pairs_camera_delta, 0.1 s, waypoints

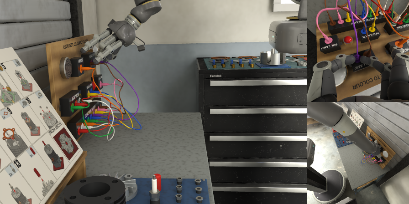R -201 -152 1277, -65 76 -1, -12 -12 -99, 12, tips 0 -19 159, 30 99 175, 0 16 161, -30 97 175. Base. Camera 411, -3 -97 -24

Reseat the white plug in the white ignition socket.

position x=+2 y=-3 z=+0 grip=+4 thumb thumb_x=+0 thumb_y=-1 thumb_z=-1 index index_x=+0 index_y=+15 index_z=-9 middle middle_x=+0 middle_y=+2 middle_z=-1 ring ring_x=+0 ring_y=+18 ring_z=-10 | base forward=+0 left=+0 turn_left=+0.0
